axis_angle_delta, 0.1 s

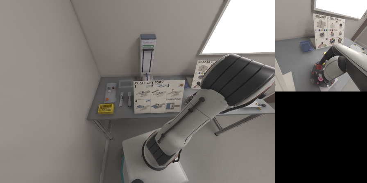R 344 -512 110, 32 14 -94, 38 -93 -1, 9, tips 22 45 176, 22 86 178, 10 64 90, -14 61 80, -31 59 73. Base. Camera 14 130 767, 62 -20 -76, -31 -95 0

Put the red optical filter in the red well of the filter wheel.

position: 0.0 -0.1 -2.1; rotation: -0.74 0.43 -0.52 1.1; gripper: 0.0; thumb: 0.1 1.0 -0.3; index: 0.1 -0.8 -0.2; middle: 0.0 0.0 0.0; ring: 0.0 0.0 0.0; little: 0.0 0.1 -0.1
base: 0.0 0.0 0.0
